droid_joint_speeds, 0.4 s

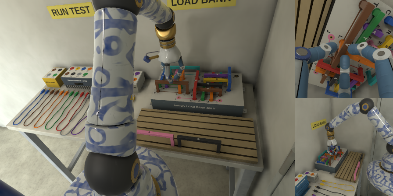R joints 0 34 -3 91 -1 58 3, 552 -24 136, -5 -4 -100, 100 -8 -4, 18, tips 0 -21 146, 13 9 144, -11 8 145. Torso joints 540. Base. Camera -96 -185 645, 68 31 -67, 27 -95 -17

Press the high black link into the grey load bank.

[0.24, -0.59, -0.04, 0.79, 0.00, -0.26, -0.34, 0.85, 0.000, 0.005, -0.002, -0.002, 0.000, 0.002, 0.001, -0.001, 0.002, 0.000, 0.000, 0.000, 0.000]
